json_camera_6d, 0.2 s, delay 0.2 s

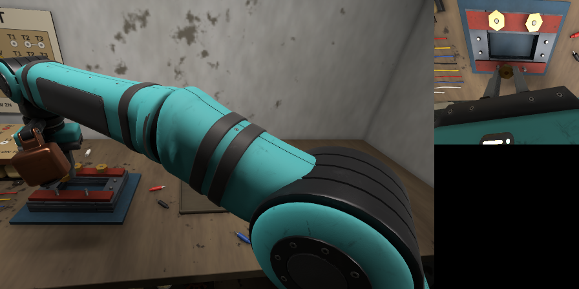R -371 70 544, -6 87 49, 94 -11 31, 27. Camera 465, 7 -87 -48
{"arm": {"position": [-0.371, 0.070, 0.544], "rotation": [-0.323, -0.483, 0.813, 0.944, -0.107, 0.312], "gripper": 0.027}}

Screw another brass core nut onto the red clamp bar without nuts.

{"arm": {"position": [-0.395, 0.084, 0.539], "rotation": [-0.396, -0.478, 0.784, 0.915, -0.139, 0.378], "gripper": 0.001}}
